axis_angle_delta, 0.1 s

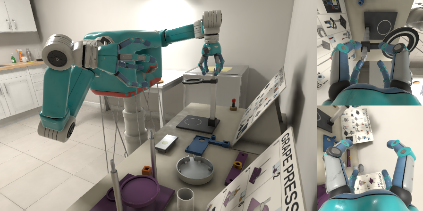R 324 -427 368, 74 63 -23, 67 -69 28, 99, tips 0 -57 123, 55 0 123, 0 55 123, -55 0 123. L 444 -25 274, 1 7 -100, -78 -63 -5, 56, tips 0 34 123, 35 0 123, 0 -35 123, -35 0 123. Base. Camera 579 -917 441, -39 86 -34, 92 39 -6

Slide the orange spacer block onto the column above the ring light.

right position: -0.8 -0.6 -1.6; rotation: -0.22 0.83 -0.52 9.2; gripper: 8.4; thumb: 0.0 0.5 0.0; index: -1.2 0.0 0.0; middle: 0.0 -1.2 0.0; ring: 1.2 0.0 0.0
left position: 0.3 1.2 2.2; rotation: -0.45 -0.82 -0.34 2.3; gripper: 5.6; thumb: 0.0 -0.1 0.0; index: 0.0 0.0 0.0; middle: 0.0 0.0 0.0; ring: 0.0 0.0 0.0
base: 0.0 0.0 0.0
